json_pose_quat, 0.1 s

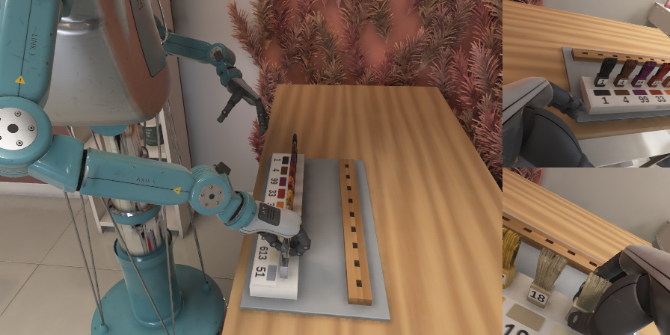R 385 -382 57, 16 27 -95, 97 -24 10, 9, tips 15 35 124, 21 58 125, 4 60 124. L 316 66 98, -27 -75 -60, -95 13 27, 96, tips 15 12 123, 21 -106 124, 4 -106 125. Base. Camera 309 -988 620, 2 85 -53, 100 -5 -3
{"right": {"position": [0.385, -0.382, 0.057], "rotation": [0.057, -0.772, -0.614, -0.151], "gripper": 0.009, "thumb": [0.015, 0.035, 0.124], "index": [0.021, 0.058, 0.125], "middle": [0.004, 0.060, 0.124]}, "left": {"position": [0.316, 0.066, 0.098], "rotation": [0.403, 0.632, -0.634, 0.190], "gripper": 0.096, "thumb": [0.015, 0.012, 0.123], "index": [0.021, -0.106, 0.124], "middle": [0.004, -0.106, 0.125]}, "base": [0.000, 0.000, 0.000]}

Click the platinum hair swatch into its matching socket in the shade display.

{"right": {"position": [0.384, -0.381, 0.060], "gripper": 0.000, "thumb": [0.017, 0.057, 0.115], "index": [0.020, 0.044, 0.119], "middle": [0.004, 0.054, 0.122]}}
